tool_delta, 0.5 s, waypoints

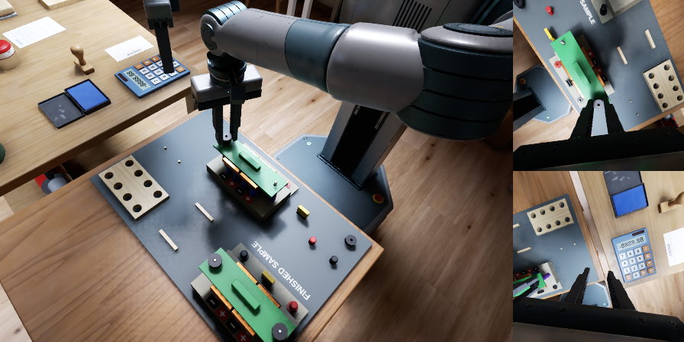R -176 466 632, 1 100 0, -31 0 95, 42. L -26 537 469, 0 100 0, -92 -1 -40, 23. Camera 662, 7 82 57, 100 -8 0

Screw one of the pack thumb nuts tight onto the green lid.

R500500500 L501500508500500523477
